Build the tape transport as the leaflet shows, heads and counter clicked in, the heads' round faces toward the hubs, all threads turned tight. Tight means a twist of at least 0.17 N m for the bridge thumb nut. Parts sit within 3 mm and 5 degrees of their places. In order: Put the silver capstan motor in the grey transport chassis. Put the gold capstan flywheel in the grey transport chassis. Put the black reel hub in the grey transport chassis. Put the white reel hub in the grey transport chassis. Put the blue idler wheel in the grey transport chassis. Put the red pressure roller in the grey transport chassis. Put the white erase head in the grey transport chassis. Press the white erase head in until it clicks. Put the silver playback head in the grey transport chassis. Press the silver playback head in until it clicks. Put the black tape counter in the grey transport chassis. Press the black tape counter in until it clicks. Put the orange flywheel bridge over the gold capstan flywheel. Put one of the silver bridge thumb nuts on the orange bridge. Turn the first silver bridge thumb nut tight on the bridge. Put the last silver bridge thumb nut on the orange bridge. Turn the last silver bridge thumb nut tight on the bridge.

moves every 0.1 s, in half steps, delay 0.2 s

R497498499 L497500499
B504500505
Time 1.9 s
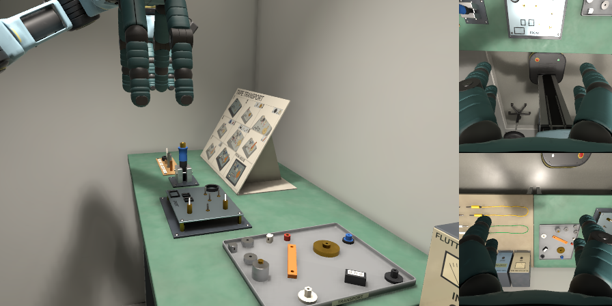C516 R482515339500600500468500595112t519434631i519566631m481566631r481434631e431460281 L463521444500600500532500405112t519566631i519434631m481434631r481566631e403479490

B513500519
L501500502 B526501537
B537502552
L508504509 B543503560
R506502508 B543503561
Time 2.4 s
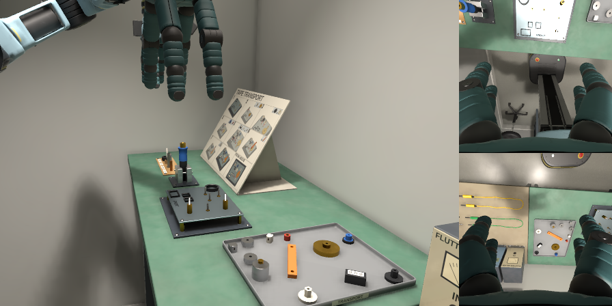C516 R490514349501600501461500592112t519434631i519566631m481566631r481434631e441460287 L464520452500600500539500408112t519566631i519434631m481434631r481566631e402479493

B539503556
B531502545
B519501528
hold
hold
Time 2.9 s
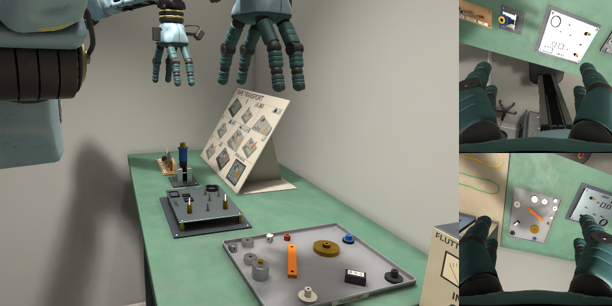C516 R513515383500600500443500582112t519434631i519566631m481566631r481434631e477460312 L466521479500600500557500418112t519566631i519434631m481434631r481566631e396479506

hold
hold
hold
hold
hold
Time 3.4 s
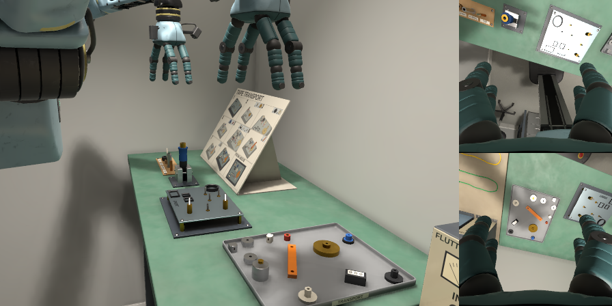C516 R513514383500600500443500582112t519434631i519566631m481566631r481434631e480460314 L465520478500600500557500418112t519566631i519434631m481434631r481566631e395479507

hold
hold
hold
hold
R507504481502498499500t500502500i500498500m500498500r500502500 L491502504
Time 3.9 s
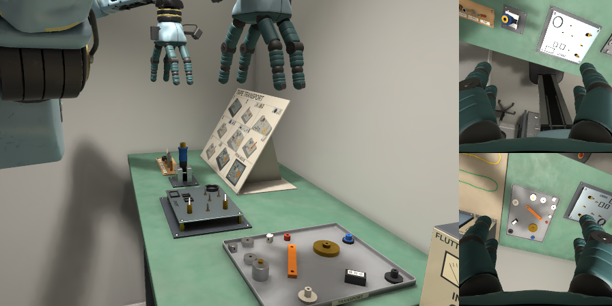C516 R513514383500600500443500582112t519434631i519566631m481566631r481434631e480460314 L465521479500600500557500418112t519566631i519434631m481434631r481566631e395479507

R515508454501496497500t500512500i500488500m500488500r500512500 L480502506
R529516411504492495500 L461504514
R544524372504486492500t500511500i500489500m500489500r500511500 L442508522
R554538343508480490500t500511499i500490499m500490499r500510499e464610392 L422514531
R559550330507476488500t500511500i500489500m500489500r500511500e434590405 L408516538
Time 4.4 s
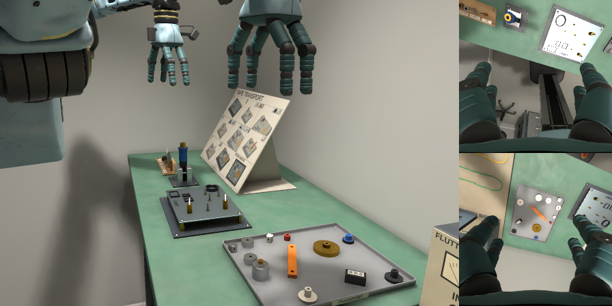C516 R516516375502600502441500581094t519445631i519556632m481556632r481444632e479464309 L462521481500600500557500418112t519566631i519434631m481434631r481566631e393480508

R559560333508472487500t500511500i500489500m500489500r500511500e413558428 L395518544
R555568345510470486500t500512500i500488500m500488500r500512500e409536448 L385522551
R545572373512468485500t500512500i500489500m500489500r500511500e424530462 L380524554
R534576407512468485500t500512500i500489500m500489500r500511500 L377524554
R520576448512470485500t500505500i500489500m500489500r500511500 L377524554
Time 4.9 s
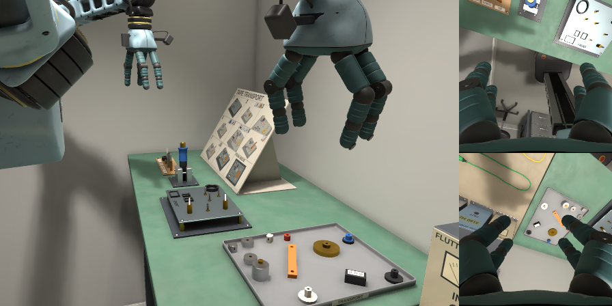C516 R529527343508599511427498569062t519462631i519540631m481540631r481460631e467481290 L443525489501600500557499418112t519566631i519434631m481434631r481566631e374487512

R509576484513472487500t500505500i500495500m500495500r500505500 L376524552
R497574521513472487500i500495500m500495500r500505500 L377522554
R487574549514472488500t500507499i500491498m500491498r500509498 L380522551
R478574575515474490500t500501500i500497500m500497500r500503500 L391520546
R470574595516474492500 L406518539
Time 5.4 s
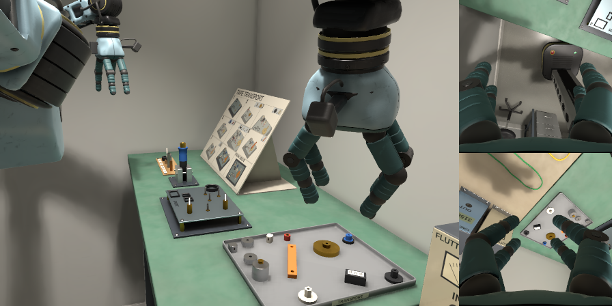C516 R533542337513596523415499552041t519472631i519530631m481530631r481470631e459485286 L419530500501600500557499418112t519566631i519434631m481434631r481566631e350501508

R465574610514476493500 L428514529e447534461
R461574621514478493500 L450508519e463516470
R459574626514478496500i500501500m500501500r500499500 L470504513e478504481
R459574629514480496500
R462574622512480497500
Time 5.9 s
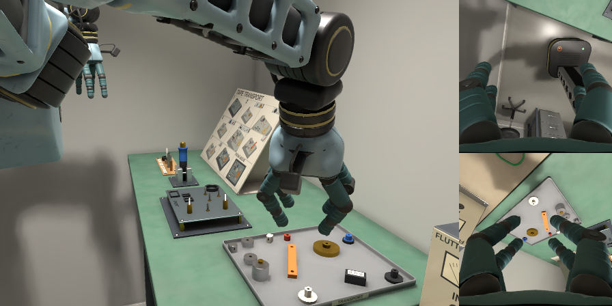C516 R527558358514593534407500536038t519473631i519527631m481527631r481473631e465489286 L403533506501600500557499418112t519566631i519434631m481434631r481566631e336512500

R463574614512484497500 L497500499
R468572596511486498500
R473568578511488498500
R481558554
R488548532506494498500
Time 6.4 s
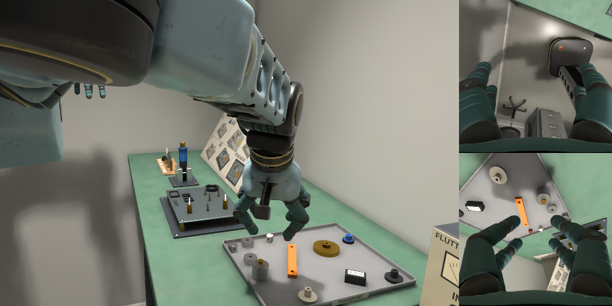C516 R520573381510590543403500524039t519473631i519528631m481528631r481472631e481499291 L402533507500600500557500418112t519566631i519434631m481434631r481566631e334512498

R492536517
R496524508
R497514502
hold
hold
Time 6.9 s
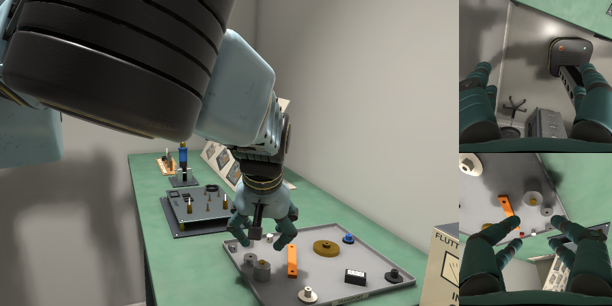C516 R518581387509588546402500521039t519473631i519528631m481528631r481472631e487506295 L402533507500600500557500418112t519566631i519434631m481434631r481566631e334512498

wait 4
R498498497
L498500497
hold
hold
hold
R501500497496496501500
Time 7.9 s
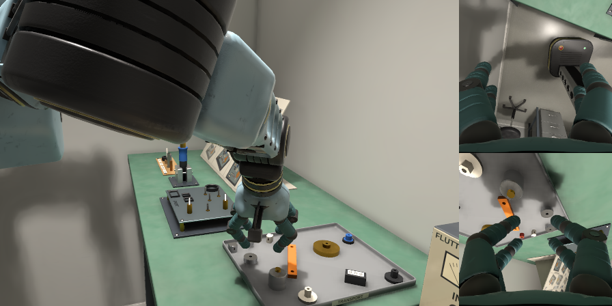C516 R518582387510588546402500521039t519473631i519528631m481528631r481472631e488506295 L402533507500600500557500418112t519566631i519434631m481434631r481566631e334512498

R502500496489490502500
R507500493478482503500
R512502492468472502500
R515506487455462501500
R519512485448456501500
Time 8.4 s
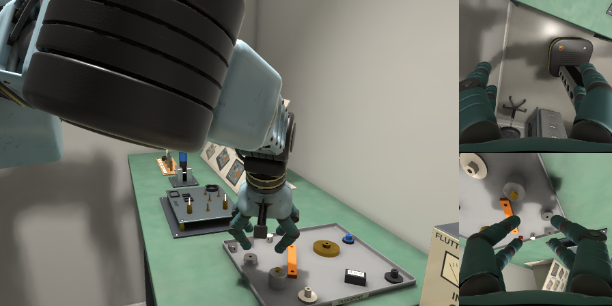C516 R519582386506592540401500515039t519473631i519528631m481528631r481472631e489507296 L402533507500600500557500418112t519566631i519434631m481434631r481566631e334512498

R518522483447458500500
R514534486452462496500
R509544489463472496500e532542548
R506548491475480495500
R503542493
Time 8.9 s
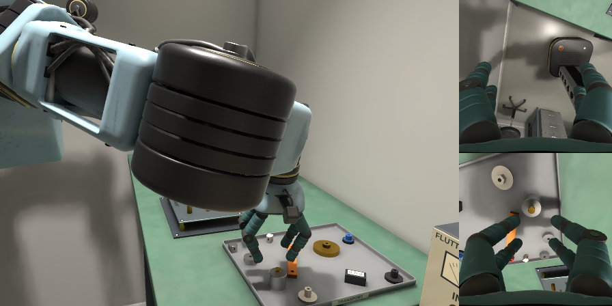C516 R522586383499600508401500487039t519473631i519528631m481528631r481472631e498519305 L402533507500600500557500418112t519566631i519434631m481434631r481566631e334512498

R499530496
hold
R499508498
hold
hold
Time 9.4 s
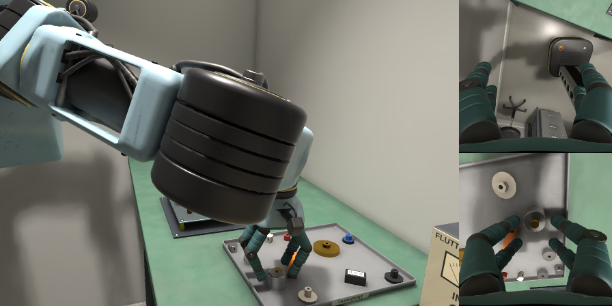C516 R523593381500600500402500481039t519473631i519528631m481528631r481472631e500523310 L402533507500600500557500418112t519566631i519434631m481434631r481566631e334512498

L499498498
hold
Rt500512500i500488500m500488500r500513500
Ri500487500m500487500
Rt500509500i500491500m500491500r500509500
Rt500502498i500495498m500496498r500503498
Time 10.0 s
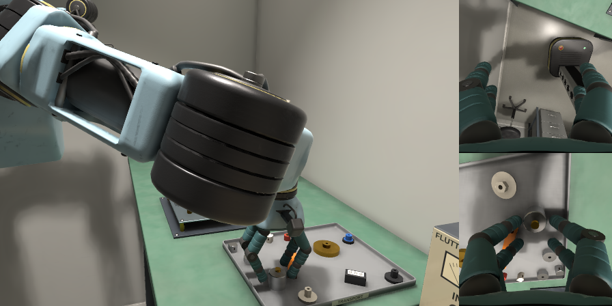C516 R523594381500600500402500481029t519478632i519523632m481523632r481477632e500523310 L402533507500600500557500418112t519566631i519434631m481434631r481566631e334512498

Rt500506497i500488495m500493496r500507496
Rt500509495i500483492m500489494r500511494
R496492505i500484494
R493482514500498500500t500512496i500482494m500491497r500509497
R486460536500496500500i500483494m500495499r500505499
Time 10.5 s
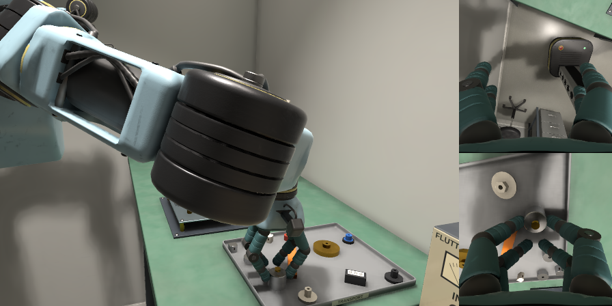C516 R523594381500600500402500481024t519480630i519520631m481510627r481490627e500523310 L402533507500600500557500418112t519566631i519434631m481434631r481566631e334512498

R476434562500492500500
R466414593500488500500
R456404624500484500500
R448414646500482500500
R442434657500480500500
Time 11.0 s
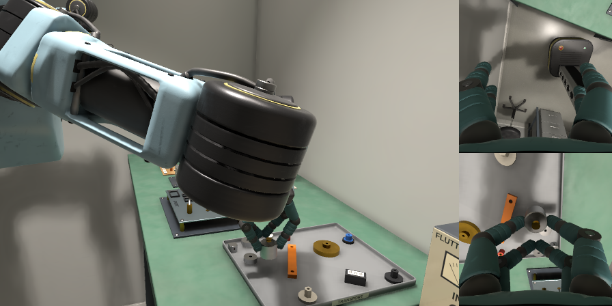C516 R519583393500600500403500476024t519480630i519520631m481507627r481493627e504525315 L402533507500600500557500418112t519566631i519434631m481434631r481566631e334512498

R441458663500480500500e531518672
R437478665500480500500
R437490665500480500500
R437496665502480499500
R437500665502480499500
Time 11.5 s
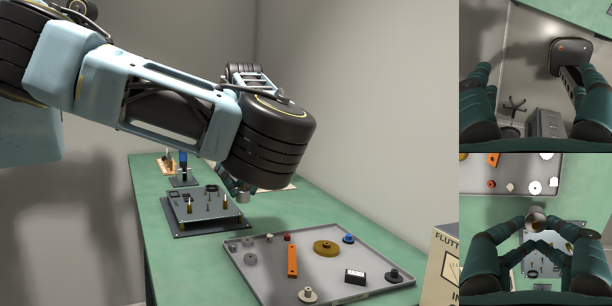C516 R508573425499600499407499463024t519480630i519520631m481507627r481493627e512530347 L402533507500600500557500418112t519566631i519434631m481434631r481566631e334512498

R437504665502480499500
R440512658502480499500
R445524648503482498500
R454536625503484498500
R465546598504488499500
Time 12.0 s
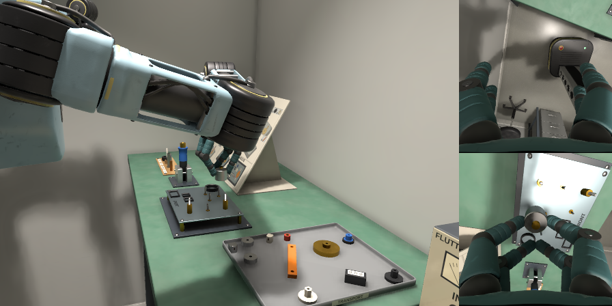C516 R495573459499600498413498451024t519480630i519520631m481507627r481493627e505528381 L402533507500600500557500418112t519566631i519434631m481434631r481566631e334512498

R475544567504492499500
R487536538
R495524518
hold
R500506500
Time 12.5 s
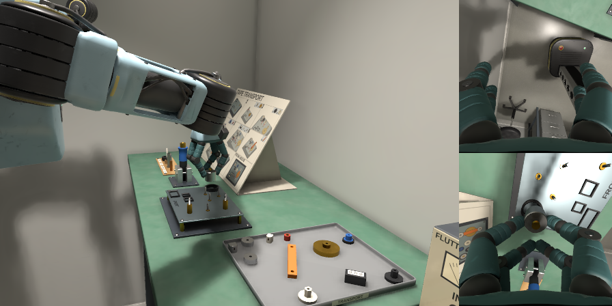C516 R489581476500600499417499445024t519480630i519520631m481507627r481493627e491527399 L402533507500600500557500418112t519566631i519434631m481434631r481566631e334512498

R501502497502500499500
hold
R501500497
R501500497
R502502496
R507506496499500503500
R508508494498500504500
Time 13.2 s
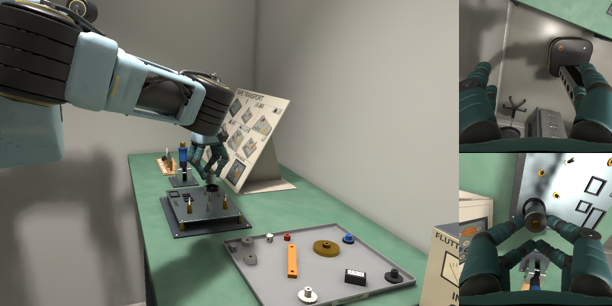C516 R489583477500600500417500444024t519480630i519520631m481507627r481493627e490527400 L402533507500600500557500418112t519566631i519434631m481434631r481566631e334512498

R507510496
R502510496
R501510497
R499510496
R499512496
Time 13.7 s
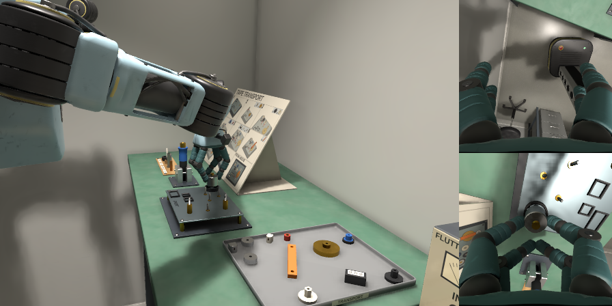C516 R490584476498600499417498444024t519480630i519520631m481507627r481493627e490528400 L402533507500600500557500418112t519566631i519434631m481434631r481566631e334512498

R501512497
R501514497
R501498497t500511498i500481494
hold
hold
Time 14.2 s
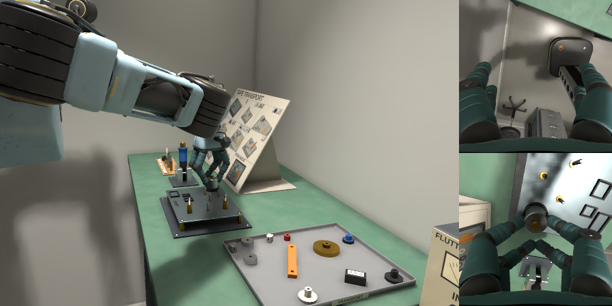C516 R490586476499600499417498444024t519481630i519521631m481507627r481493627e489528400 L402533507500600500557500418112t519566631i519434631m481434631r481566631e334512498

hold
hold
R499498496
R499502496t500517493i500470486m500487493r500513493
R501508497t500526486i500458474m500476483r500524483
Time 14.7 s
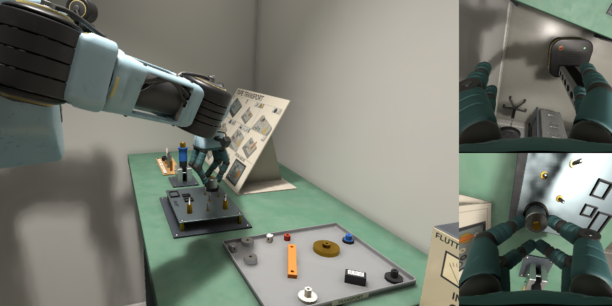C516 R490586476498600498417498444024t518481631i519521632m481507627r481493627e489528400 L402533507500600500557500418112t519566631i519434631m481434631r481566631e334512498

R501510497t500528486i500457472m500474482r500526482
R501512497t500529486i500456471m500474482r500526482
Rt500528486m500474482r500526482
R501510497
R501510497
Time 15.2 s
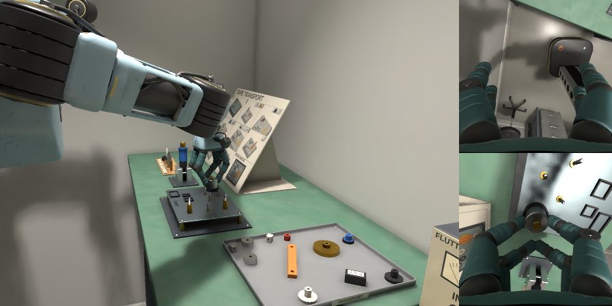C516 R490587476499600498417498445022t518482630i519521631m481505626r481495626e489528400 L402533507500600500557500418112t519566631i519434631m481434631r481566631e334512498

R501512497
hold
R501512497
hold
hold
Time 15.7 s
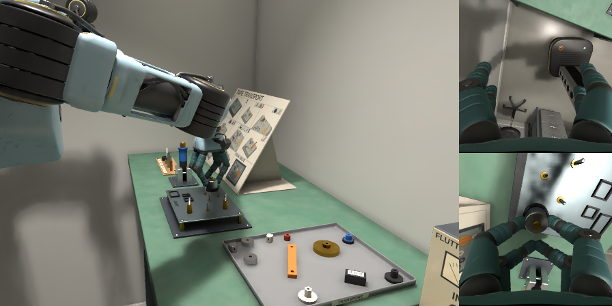C516 R490587476499600498417498445022t518482630i519521631m481505626r481495626e489528401 L402533507500600500557500418112t519566631i519434631m481434631r481566631e334512498

R501512497
hold
hold
hold
R501502497t501526488i500458474m500477484r500523484
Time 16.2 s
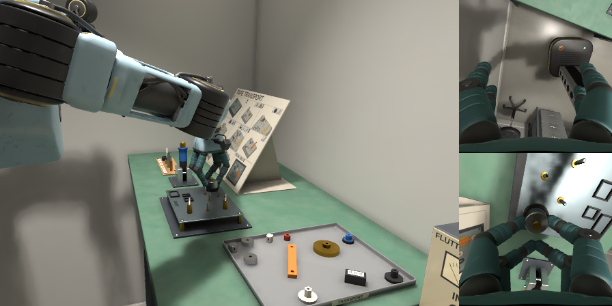C516 R490588476499600498417498445022t518482630i519521631m481505626r481495626e488529401 L402533507500600500557500418112t519566631i519434631m481434631r481566631e334512499

R501504497t501522491i499462479m500481488r500519488
Rt500519493i499466482m500484491r500516491
R501502497t500517494i499468484m500487493r500513493
Rt500516494i499470486m500489494r500511494
Rt500516495i499472487m500490495r500510495
Rt500515496i499473488m500491496
Rt500514496r500509496
Ri499474489m500492496r500508496
Ri499474489
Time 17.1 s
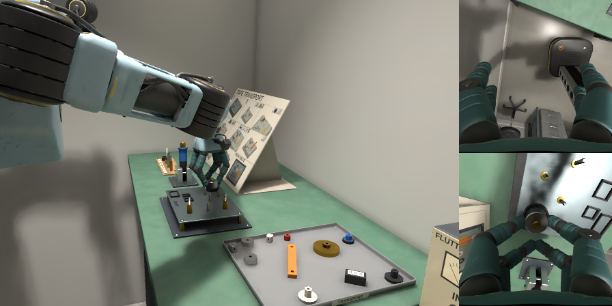C516 R490588476499600498417498444023t518482631i519521631m481506627r481494627e489529401 L402533507500600500557500418112t519566631i519434631m481434631r481566631e334512499

R501498497500500500500
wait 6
Rr500508496
Rm500493496r500507496
Rm500494496r500506496
hold
hold
Rt500511496i500479492m500496497r500505497
R501502497t500504499i500492498m500500499r500500499
R501504497t500499500i500501500m500503500r500497500
Rt500497500i500503500m500505501r500495501
Rt500495500i500504500m500506501r500493501
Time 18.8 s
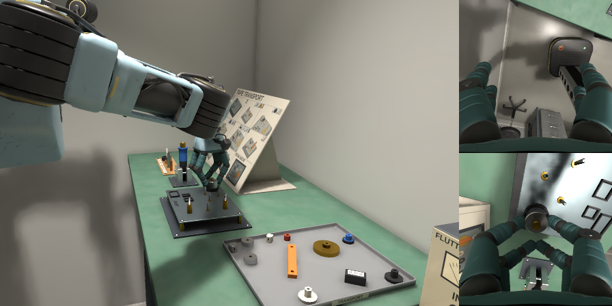C516 R490587476499600498417498445025t518481631i519522632m481507626r481493626e489529400 L402533507500600500557500418112t519566631i519434631m481434631r481566631e334512498

Rt500484499i500514499m500521503r500479503
Rt500487500i500514499m500522504r500478504
Ri500508499m500519503r500481503
Rt500498500i500501500m500511502
hold
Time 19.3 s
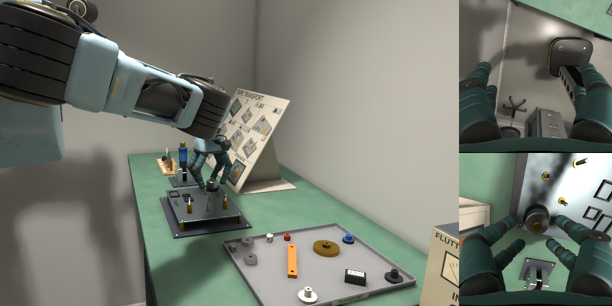C516 R491588476499600498417498445052t518467631i519535631m481526630r481474630e489529401 L402533507500600500557500418112t519566631i519434631m481434631r481566631e334512498

hold
hold
R498496497
R498490497
R499480496
R507470488500498500500
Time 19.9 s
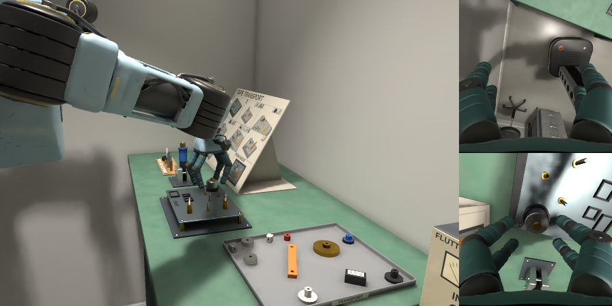C516 R490588476499600498417498444052t518466631i519534631m481534631r481467631e489529400 L402533507500600500557500418112t519566631i519434631m481434631r481566631e334512498

R517464479501496502500
R536470457501494502500
R553480435500492500500
R575490411500488500500
R595496390500486500500
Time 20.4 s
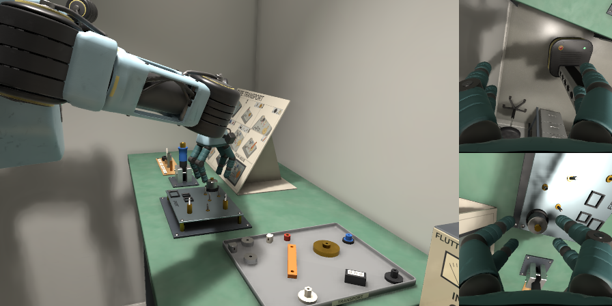C516 R494582473498600499418498443052t518466631i519534631m481534631r481467631e493527397 L402533507500600500557500418112t519566631i519434631m481434631r481566631e334512498

R608498377500484500500
R614500368500484500500
R617500366500482500500
R616500364500482500500
R616502364500482500500
